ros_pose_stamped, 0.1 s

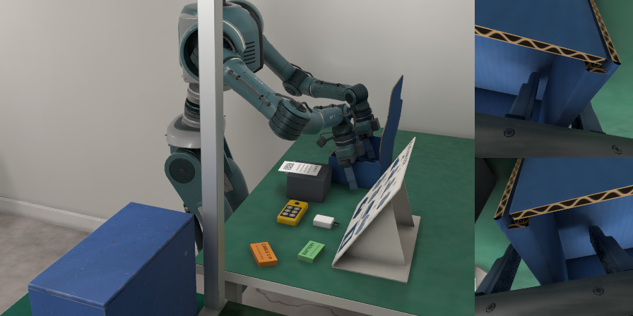R 476 -141 25, 33 -8 -94, 24 97 0, 83. L 534 85 26, 34 -8 -94, 23 97 0, 35. Base. Camera 382 -1747 753, -15 91 -39, 99 17 0
right_pose: {position: {x: 0.4761, y: -0.1406, z: 0.0248}, orientation: {x: 0.117, y: 0.979, z: -0.020, w: 0.169}}
right_gripper: {position: 0.0826}
left_pose: {position: {x: 0.5335, y: 0.0851, z: 0.0260}, orientation: {x: 0.114, y: 0.978, z: -0.021, w: 0.174}}
left_gripper: {position: 0.0346}
base: {forward: 0.0000, left: 0.0000, turn_left: 0.000}

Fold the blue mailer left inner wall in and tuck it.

right_pose: {position: {x: 0.4751, y: -0.1416, z: 0.0218}, orientation: {x: 0.112, y: 0.978, z: -0.022, w: 0.174}}
right_gripper: {position: 0.0828}
left_pose: {position: {x: 0.5329, y: 0.0844, z: 0.0241}, orientation: {x: 0.114, y: 0.978, z: -0.021, w: 0.176}}
base: {forward: -0.0001, left: -0.0001, turn_left: 0.000}
